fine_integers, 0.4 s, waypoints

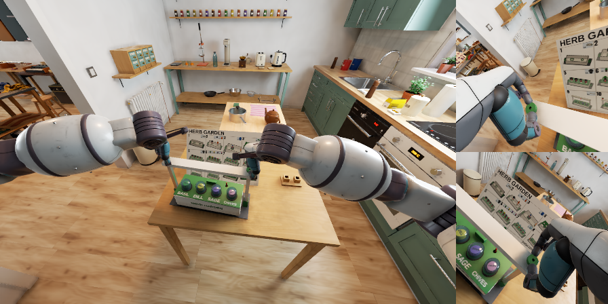R 585 -30 259, 0 0 -100, 98 18 0, 10, tips 24 36 133, 27 76 135, 9 56 79. L 605 337 259, 0 0 -100, -77 -64 0, 10, tips 24 -36 133, 26 -76 135, 9 -56 78. Base. Camera 161 10 714, 75 9 -65, 12 -99 0
58460,-2983,25909,-20110,-24111,45,974,2443,3589,13336,2655,7620,13547,875,5586,7879,60510,33666,25888,-28451,13283,24,957,2441,-3598,13317,2646,-7596,13494,881,-5593,7838,0,0,0

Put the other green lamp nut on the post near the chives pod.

58468,-2950,25933,-20243,-23996,42,1256,2406,3363,13355,2653,7801,13578,880,5499,7873,60514,33651,25843,-28428,13327,13,1290,2432,-3351,13340,2634,-7804,13517,885,-5547,7873,72,33,0
